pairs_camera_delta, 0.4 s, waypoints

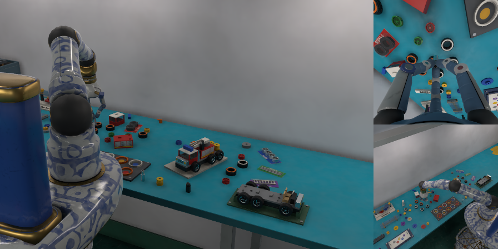R -389 -39 1765, 3 90 43, -98 10 -14, 5, tips 0 -11 146, 8 5 146, -10 6 146. Base. Camera 757, 2 -92 -39

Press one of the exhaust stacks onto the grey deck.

position x=+0 y=+0 z=+0 rotation rx=+0.1 ry=+0.2 rz=-0.1 grip=-5 thumb thumb_x=+0 thumb_y=+7 thumb_z=-4 index index_x=-10 index_y=-6 index_z=-6 middle middle_x=+9 middle_y=-5 middle_z=-5 | base forward=-35 left=-24 turn_left=+0.0
